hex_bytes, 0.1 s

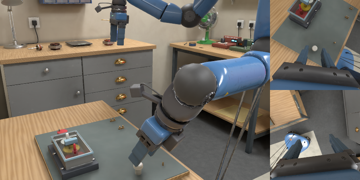R -83 160 1188, -8 100 0, -36 -3 93, 94. L 16 328 524, -40 85 35, 65 0 76, 44. Base. Camera 400, 0 31 95, 100 1 0

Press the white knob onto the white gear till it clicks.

8008008008008008000008087FD86D8187EC7F2892800800800
